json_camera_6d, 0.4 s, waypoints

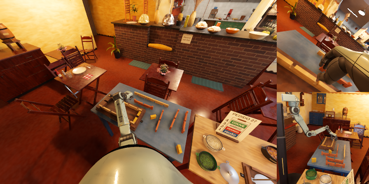R -110 85 993, 5 61 79, 47 -71 52, 22, tips 19 35 149, 31 77 150, 8 77 150, -14 48 79. Base. Head -7 46. Camera 887, 0 -69 -72
{"arm": {"position": [-0.110, 0.085, 0.993], "rotation": [-0.883, -0.342, 0.321, 0.466, -0.714, 0.522], "gripper": 0.022, "thumb": [0.019, 0.035, 0.149], "index": [0.031, 0.077, 0.150], "middle": [0.008, 0.077, 0.150], "ring": [-0.014, 0.048, 0.079]}, "base": [0.000, 0.000, 0.000], "head": [-0.122, 0.803]}

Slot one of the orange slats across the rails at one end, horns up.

{"arm": {"position": [0.035, 0.094, 0.996], "rotation": [-0.885, -0.336, 0.322, 0.466, -0.658, 0.592], "gripper": 0.022, "thumb": [0.019, 0.035, 0.148], "index": [0.031, 0.077, 0.150], "middle": [0.008, 0.077, 0.150], "ring": [-0.014, 0.049, 0.079]}, "base": [0.000, 0.000, 0.000], "head": [-0.121, 0.803]}
